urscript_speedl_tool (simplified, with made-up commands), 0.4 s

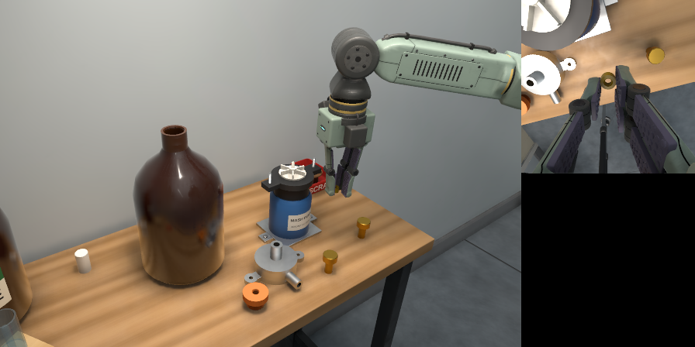R 154 435 706, 0 100 0, 95 0 33, 15. Base. Camera 584, 1 51 86, 100 -3 0

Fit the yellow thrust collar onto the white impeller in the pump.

speedl(in_tool([0.138, -0.106, -0.100, 0.00, -0.02, -0.02]), a=5)
rq_move(254)
set_base([0.000, 0.000, 0.000])
